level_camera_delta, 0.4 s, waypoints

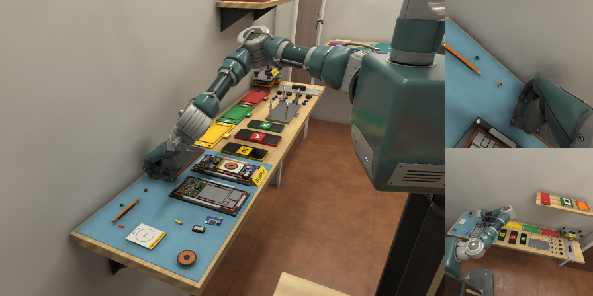R -176 526 769, 0 100 1, -94 -1 34, 8, tips 17 30 107, 18 64 108, 6 43 74, -10 40 66, -21 39 60. Base. Camera 1325, 0 48 88, 100 0 0

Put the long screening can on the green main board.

R500498500500500500496t500502498i500496498m500500497r500500498l500500498 B500500500
